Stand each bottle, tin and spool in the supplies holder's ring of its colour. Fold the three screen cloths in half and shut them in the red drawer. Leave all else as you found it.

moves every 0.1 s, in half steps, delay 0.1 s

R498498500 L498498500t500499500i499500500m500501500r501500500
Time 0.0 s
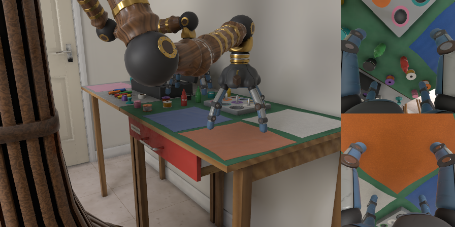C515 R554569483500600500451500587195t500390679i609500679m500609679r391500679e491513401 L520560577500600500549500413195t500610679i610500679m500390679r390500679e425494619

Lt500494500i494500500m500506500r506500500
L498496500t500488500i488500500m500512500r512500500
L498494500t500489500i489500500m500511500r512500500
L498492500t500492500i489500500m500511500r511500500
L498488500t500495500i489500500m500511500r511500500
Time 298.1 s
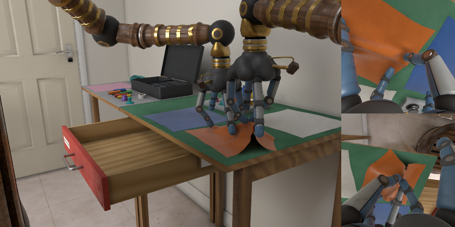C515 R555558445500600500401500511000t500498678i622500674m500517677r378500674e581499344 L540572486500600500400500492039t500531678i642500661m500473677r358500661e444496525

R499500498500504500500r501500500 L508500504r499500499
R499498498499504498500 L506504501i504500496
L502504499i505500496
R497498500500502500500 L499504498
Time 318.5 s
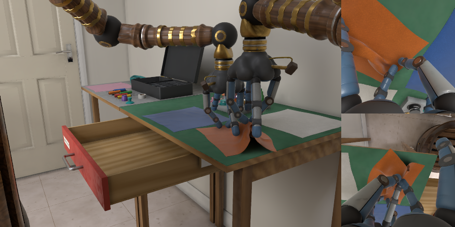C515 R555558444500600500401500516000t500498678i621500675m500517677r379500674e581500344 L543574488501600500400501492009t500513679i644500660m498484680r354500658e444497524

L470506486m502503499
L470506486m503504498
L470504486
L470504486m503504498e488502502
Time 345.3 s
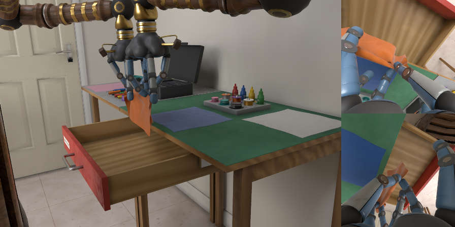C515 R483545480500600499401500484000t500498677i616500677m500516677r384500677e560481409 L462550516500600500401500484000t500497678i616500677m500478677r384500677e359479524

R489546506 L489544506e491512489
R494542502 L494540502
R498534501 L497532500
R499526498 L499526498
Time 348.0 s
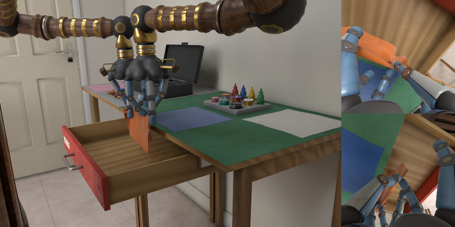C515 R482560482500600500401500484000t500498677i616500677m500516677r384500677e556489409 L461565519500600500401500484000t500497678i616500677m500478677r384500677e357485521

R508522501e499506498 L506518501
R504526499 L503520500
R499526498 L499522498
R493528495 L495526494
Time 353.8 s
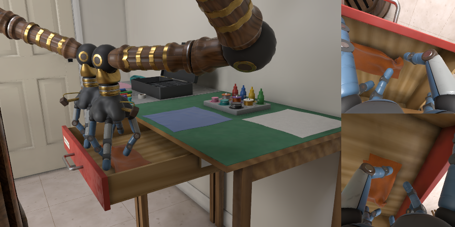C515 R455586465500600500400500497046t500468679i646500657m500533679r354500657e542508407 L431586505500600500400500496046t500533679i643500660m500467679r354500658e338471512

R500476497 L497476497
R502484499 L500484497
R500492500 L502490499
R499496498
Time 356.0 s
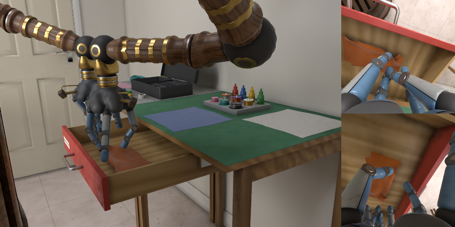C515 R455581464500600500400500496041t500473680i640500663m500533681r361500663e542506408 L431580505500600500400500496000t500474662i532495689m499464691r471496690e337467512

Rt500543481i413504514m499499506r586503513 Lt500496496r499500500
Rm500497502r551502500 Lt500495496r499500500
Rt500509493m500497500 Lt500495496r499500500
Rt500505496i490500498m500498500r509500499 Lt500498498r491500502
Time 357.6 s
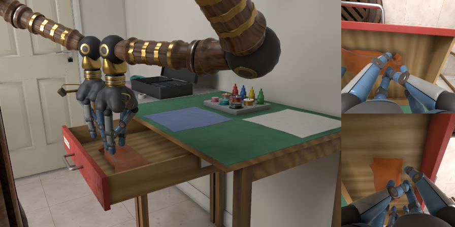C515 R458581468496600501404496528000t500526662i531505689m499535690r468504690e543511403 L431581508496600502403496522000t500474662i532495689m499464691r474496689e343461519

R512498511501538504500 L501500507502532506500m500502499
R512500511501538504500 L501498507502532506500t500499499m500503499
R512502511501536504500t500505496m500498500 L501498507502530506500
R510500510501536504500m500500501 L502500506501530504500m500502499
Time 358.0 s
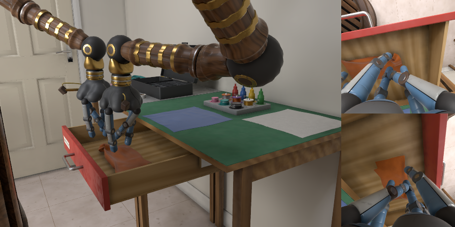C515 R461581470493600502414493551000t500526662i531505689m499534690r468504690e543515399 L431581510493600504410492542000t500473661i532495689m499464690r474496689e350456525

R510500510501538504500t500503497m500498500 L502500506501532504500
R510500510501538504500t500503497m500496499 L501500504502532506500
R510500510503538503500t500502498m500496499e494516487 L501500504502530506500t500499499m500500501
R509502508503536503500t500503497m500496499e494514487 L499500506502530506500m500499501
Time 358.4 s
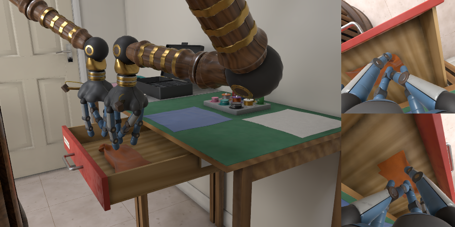C515 R463581474490599505435490575000t500527661i531505689m499536690r468504690e541520394 L432581512490599508425487565000t500473661i532495689m499465689r474496689e357452529

R509502508501536504500t500502498m500497499e492518484 L501502504502530506500m500502500e524490514
R509504508501538504500e489520483 L501502504501532504500m500505499e509508505
R509506508501538504500t500501499 L501502504501532504500e506512501
R508508509501538504500m500498500 L501504504502530506500e508512504
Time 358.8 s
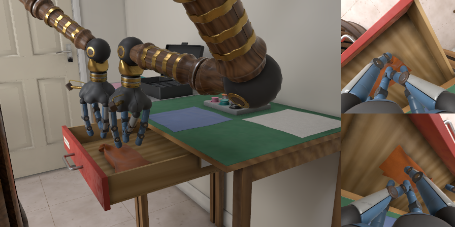C515 R466582476489599509460488591000t500527661i531505689m499535690r468504690e539524390 L432582513488599511443484580000t500474661i532495689m499464691r474496689e361450532

R506510508501536504500 L503504503502530506500e503518500
R509510508501536504500t500501499m500498500 L503506503502530506500e501514502
R509512508501538504500m500497499 L501506504502530506500e508510504
R508512506501538504500m500496499 L501506504502532506500e499516498
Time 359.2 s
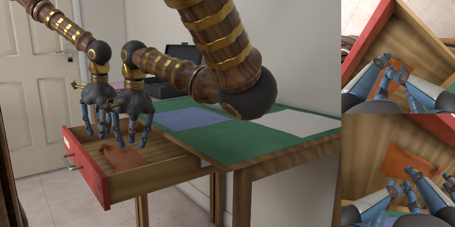C515 R467584479489599512488487598000t500526662i531505689m499536690r468504690e536529387 L432583515487598515464481591000t500474662i532495689m499465690r474496689e362453532

R508512506503536503500 L501506504502530506500e499516498
R506512508503534503500 L500506503501528504500e504512499
R505514506501534504500 L501508502501528504500e496518495
R505512506501530504500 L501506502503524503500e496516495
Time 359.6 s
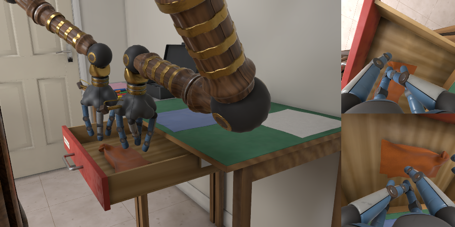C515 R469587481489598515513486598000t500526662i531505689m499535690r468504690e532533383 L432585516487597519484479596000t500474662i532495689m499465690r474496689e362456532

R504512505503524503500 L501504502503520503500
R504510502501516502500 L500504500501514502500
R503508500 L503504500
R501504502 L502502499
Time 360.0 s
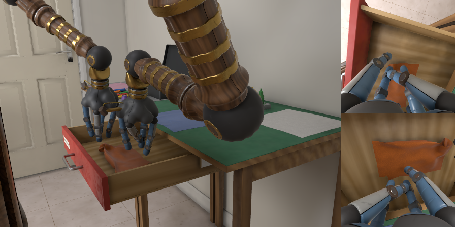C515 R470590482490598518534487593000t500526662i531505689m499535690r468504690e529536380 L433586517488597522502478598000t500474662i532495689m499465690r474496689e363457532

R500502500
R502500499
hold
hold
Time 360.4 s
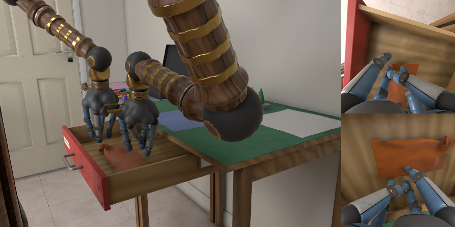C515 R471591483490598518535487593000t500526662i531505689m499535690r468504690e529536380 L433587518488597522503478597000t500474662i532495689m499465690r474496689e363458532

Lt500499499m500503499
L499500498
L499502498
R500502497 L500504497
R500506497 L500508497
R500508497 L499512496m500502500
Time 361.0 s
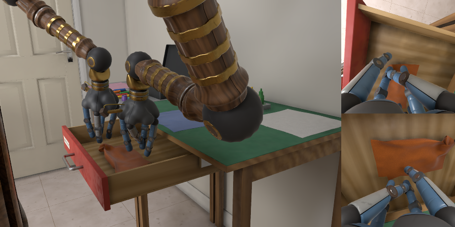C515 R471591483490598518535487593000t500526662i531505689m499535690r468504690e529536380 L433588518488597522503478597000t500474661i532495689m499465690r474496689e363458532

R500510497 L499514496t500498499e495522494
R500510497 L499516498m500503500e488528489
R500510497 L499516498e486532486
R500510497 L499516496t500498498m500504499e484534484
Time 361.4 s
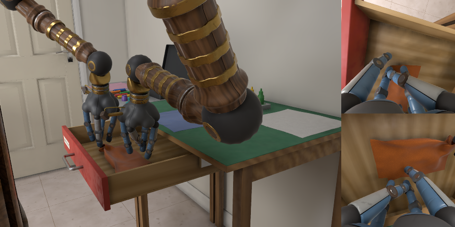C515 R471594483490598518535487593000t500526662i531505689m499535690r468504690e528537379 L433591518488597522503478598000t500473662i532495689m499464691r474496689e362462530

R501510494 L499514496m500502499e489530486
R502506496 L499510498t500497497m500502499e496518493
R500504497 L499504498t500497497m500504499e500508497
Lm500503500
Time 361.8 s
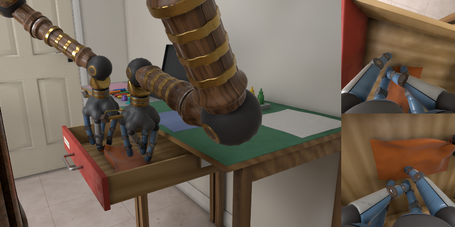C515 R471596483490598518535487593000t500526662i531505689m499535690r468504690e528537379 L433595517488597522503478598000t500473661i532495689m499464690r474496689e359468528

Lt500498498
Lt500498499m500505499
Lm500504499
Lt500497497m500505499
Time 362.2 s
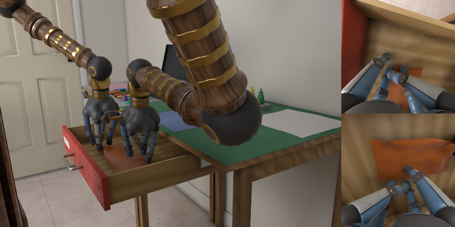C515 R471597483490598518535487593000t500526662i531505689m499535690r468504690e528538379 L433595517488597522503478597000t500473661i532495689m499463691r474496689e359468528

R500500497
L500500497
R499500498 Lm500504499
R499500498 Lt500498498
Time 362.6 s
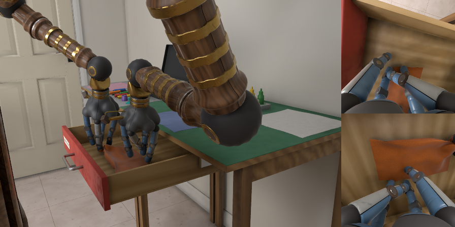C515 R471597483490598518535487593000t500526662i531505689m499535690r468504690e528538378 L433595517488597522503478597000t500473661i532495689m499463691r474496689e359468528

R500500497 L499498498m500504499
R500500497 Lm500504499
Rr499500500 Lt500499499
R500502497 L500500497
hold
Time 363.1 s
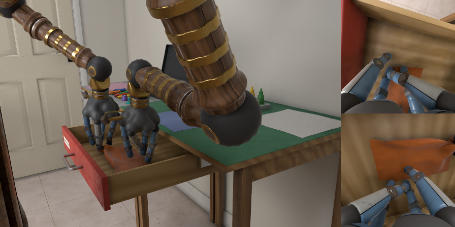C515 R471597483490598518535487593000t500526662i531505689m499535690r469504690e527538379 L433595517488597522503478597000t500473661i532495689m499465690r474496689e359468528

Rr499499500
R499500498r498499500
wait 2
Rr500499500
L497498497
R501502494r501499500 L495500497
R501502492 L492500496
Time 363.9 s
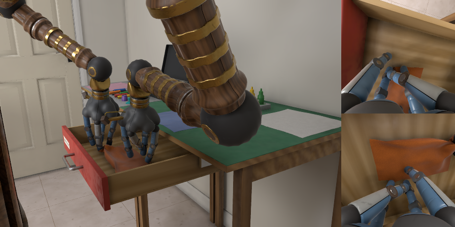C515 R471597483490598518535487593000t500526662i531505689m499535690r468504689e527538379 L432596517488597522503478597000t500473661i532495689m499465690r474496689e359469528

R501500489 L489498496
R503500487 L486498496
R504500489r498497501 L485500494
R504500489 L488500495
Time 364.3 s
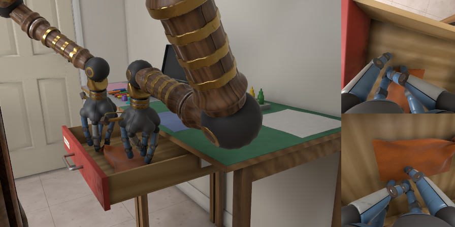C515 R471597481490598518534486593000t500526662i531505689m499535690r471504689e527539377 L430596517488597522503478597000t500473661i532495689m499465690r474496689e357468527

R503502487r496498501 L488500495
R504502486r495498501 L485500494
R504502486r494498502 L485500494
R503502487r492497502 L486500496m500504499
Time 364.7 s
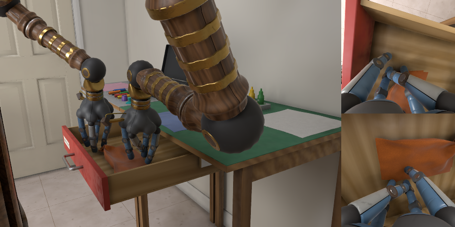C515 R472598479490598518535486593000t500526662i531505689m499535690r472504688e527539374 L427596516488597522503478597000t500473661i532495689m499465690r474496689e355467526

R501502489 L488500495
R502502490r493496502 L491500495m501504499
Rr491496502 L493500498m501504500
Rr491496502 L496500498m501505499
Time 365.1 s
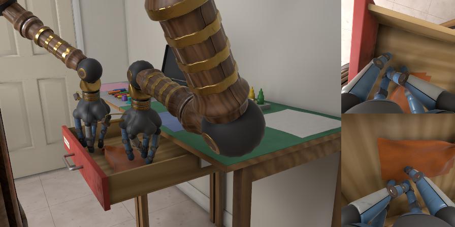C515 R473597477490598518534486593000t500526662i531505689m499535690r471505689e527540372 L425596515489597522503478598000t500473661i532495689m499466690r474496689e353466525

R502502496 Lt500499499m501504499
Rr490496502 Lt500500499m501504499
Rr490496502 Lm501504499
Rr490496502 L499498498t500496496
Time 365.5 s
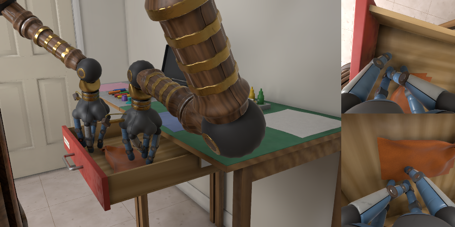C515 R473597477490598518534486593000t500526662i531505689m499535690r471504689e527540372 L424596515489597522503478598000t500474662i532495689m498466690r474496689e353466525

R500492497r489496502 L502490499t500496496m502504499
R500482497 L506478501m501503499
R500470500r496499501 L510468502m500501499
R497462503r505502499 L512462505m500500499
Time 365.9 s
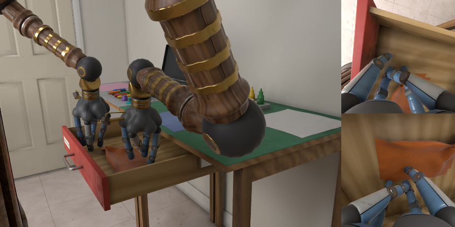C515 R473596477490598518534487593000t500526662i531505689m499535690r463501691e528540372 L424595516488597522503478598000t500474661i532495689m499466690r474496689e353465525

R492462509r507503499 L518462509t500498498
R489468515r506503499 L523468509t500498498
R490474516 L522474511
R493478514 L515480509
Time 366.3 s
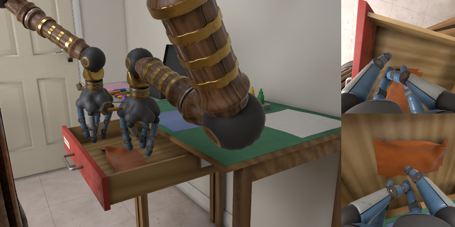C515 R472589479490598518535487593000t500526662i531505689m499535690r465503690e528538377 L428587517489597522503478597000t500473660i532495689m499465689r474496689e355459527

L507488502
R496496498 Lt500498498
Lm500502500
Lt500497499
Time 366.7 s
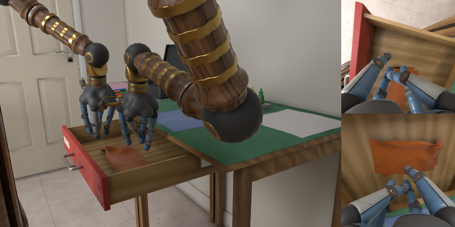C515 R471585481490598518535487593000t500526662i531505689m499535690r467504690e528537380 L431584519488597522503478598000t500472659i532495689m499465689r474496689e357458528

hold
hold
R502500499 Lt500499499m500502500
L499498498
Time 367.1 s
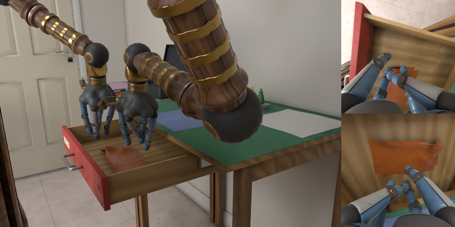C515 R470585481490598518535487593000t500526662i531505689m499535690r468504690e528537380 L431584519488597522503478597000t500471660i532495689m499464690r474496689e357458528

Lt500499499m500502500
hold
hold
R500494497 L503500497
R502488496499496498500 L505500496
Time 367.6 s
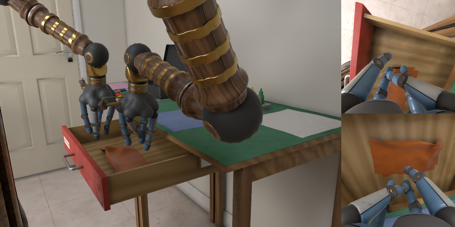C515 R471585481490598518535487593000t500526662i531505689m499535690r468504690e528537380 L431584519488597522503478597000t500471660i532495689m499463690r474496689e357458528

R502480496497492497500e514482520 L509502495
R500472497496490495500e516478529 L513504494
R500468497496486495500e514476530 L515504493
R502464496496484495500 L515506493
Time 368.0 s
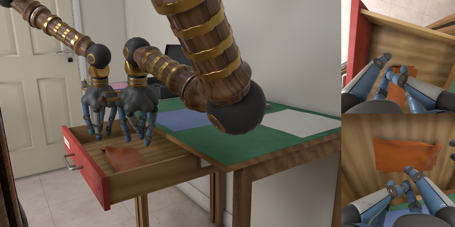C515 R471582481491598516530488595000t500526662i531505689m499535690r468504690e531534383 L432585519488597522503478597000t500471660i532495689m499463690r474496689e358459529

R502462493493486495500 L512508493
R502464493493486495500 L509510492
R502464493493484495500 L505510493
R503464495493484495500 L503510495
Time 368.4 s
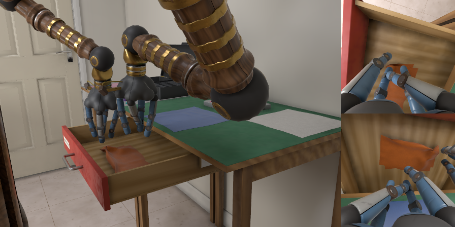C515 R472573480494599510516491598000t500526662i531505689m499535690r468504690e533529389 L435587517488597522503478597000t500471660i532495689m499463690r474496689e361462530

R506464495493486495500e514468533 L502512496
R508464494493486495500e525458537 L500514497
R511464494493484495500e535446539 L499516496
R511466494493484495500e537440539 L499518496
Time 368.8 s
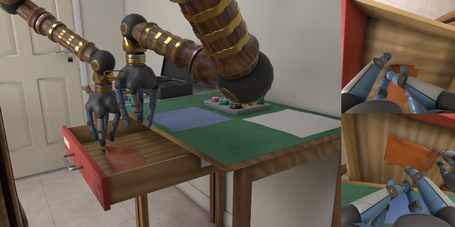C515 R473565479497600505505495600000t500526662i531505689m499535690r468504690e537522395 L436591517488597522503478597000t500471660i532495689m499463690r474496689e362465530

R512468495495486497500e535440536 L500516497
R509472495495490497500e531444531 L500514497
R507480496496492498500e525454524 L500510497
R505488496499494498500e516468516 L500506497
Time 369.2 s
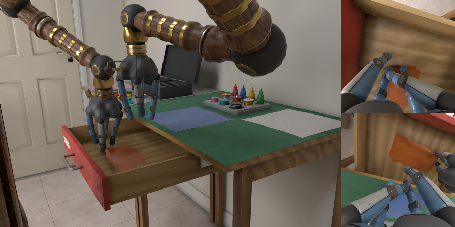C515 R475560478499600502496498600000t500526662i531505689m499535690r468504690e545509402 L436594517488597522503478597000t500471660i532495689m499463690r474496689e363468530

R503492495e506482508
hold
hold
hold
hold
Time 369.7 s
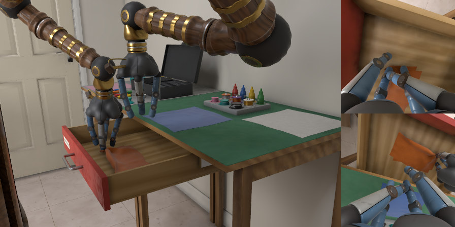C515 R476558478500600501493499600000t500526662i531505689m499535690r468504690e548505404 L436595517488597522503478597000t500471660i532495689m499463690r474496689e363469529

L499500498
L500502497
hold
hold
L499500498m500504500
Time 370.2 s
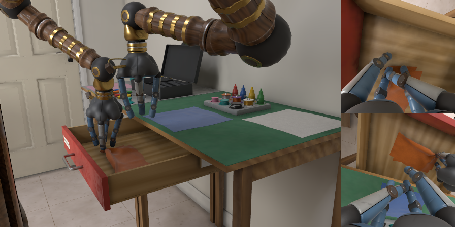C515 R476558478500600501493499600000t500526662i531505689m499535690r468504690e548505404 L436596517488597522503478598000t500471660i532495689m499463690r474496689e363469529

hold
L499500498m500507499
L500502497m500504499
Lm500505499
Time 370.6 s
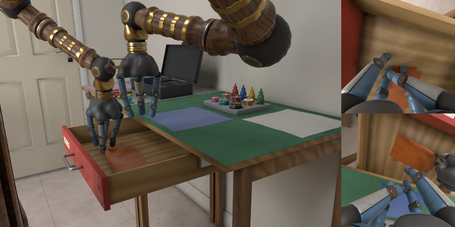C515 R476558478500600501493499600000t500526662i531505689m499535690r468504690e548505404 L436596517488597522503478598000t500472661i532495689m499463691r474496689e363469529

Lm499506499
Lm499508498
Lm499510497
L497500500
L496500498m499509497
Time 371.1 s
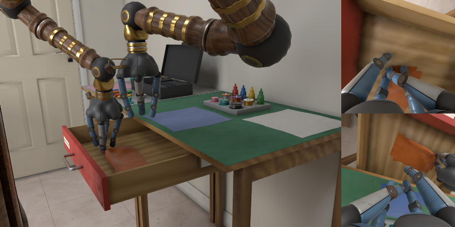C515 R476558478500600501493499600000t500526662i531505689m499535690r468504690e548505404 L436596517488597522503478598000t500472661i532495689m499465690r474496689e363469529

L493500498m500509498
L489500496m500509498
L486500496m500510498
L486502496m500509498
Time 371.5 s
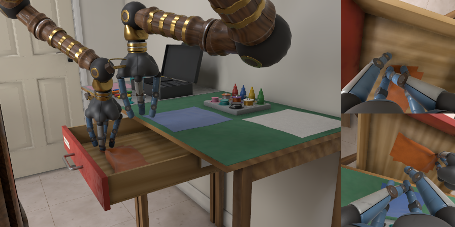C515 R476558478500600501493499600000t500526662i531505689m499535690r468504690e548505404 L435596517488597522503478598000t500472661i532495689m499467690r474496689e362469529

L486502496
L485502497m501509498
L485502497
L485502497
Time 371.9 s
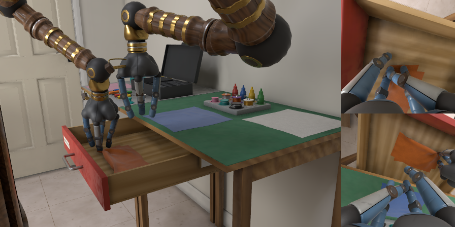C515 R476558478500600501493499600000t500526662i531505689m499535690r468504690e548505404 L432596516489597522503478598000t500473661i532495689m498467690r474496689e360468528

L485502497m502509498
L485502497
L487502497
L490502498
